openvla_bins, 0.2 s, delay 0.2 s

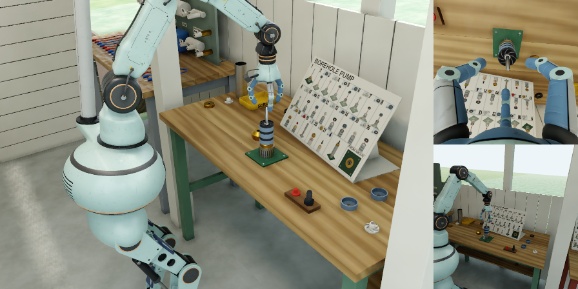R 181 -151 1593, 6 87 49, -10 -48 87, 77, tips 0 -46 147, 41 23 146, -41 23 147. Base. Camera 880, -6 -87 -49

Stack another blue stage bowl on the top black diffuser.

128 128 128 128 128 128 140 128 128 128 128 128 128 128 128 128 133 113 131
